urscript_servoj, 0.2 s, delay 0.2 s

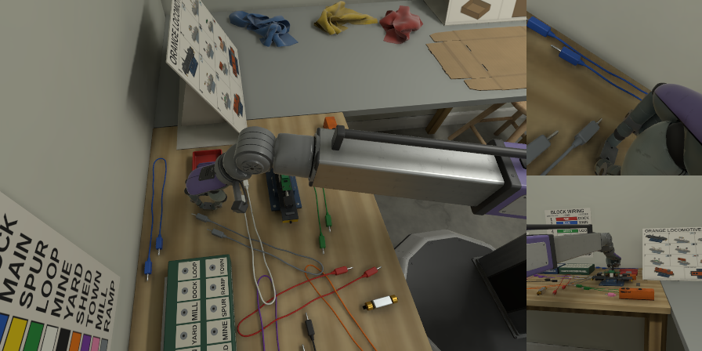R joints 15 92 265 -1 -55 1, 879 -216 14, 0 -1 -100, 96 -28 0, 0, tips 16 34 121, 16 65 123, 7 32 71, -8 29 64, -17 31 57. Torso joints 495. Base. Camera 804 128 625, -8 -55 -83, -99 14 0
servoj([0.2694, 1.5986, 0.265, -0.0159, -0.9536, 0.0156])
rq_move(255)
set_thumb([0.016, 0.034, 0.121])
set_index([0.016, 0.065, 0.123])
set_middle([0.007, 0.032, 0.071])
set_ring([-0.008, 0.029, 0.064])
set_little([-0.017, 0.031, 0.057])
set_torso([0.495])
set_base([0.000, 0.000, 0.0000])

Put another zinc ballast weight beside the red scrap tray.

rq_move(249)
set_thumb([0.016, 0.032, 0.121])
set_index([0.016, 0.066, 0.123])
set_little([-0.016, 0.031, 0.057])
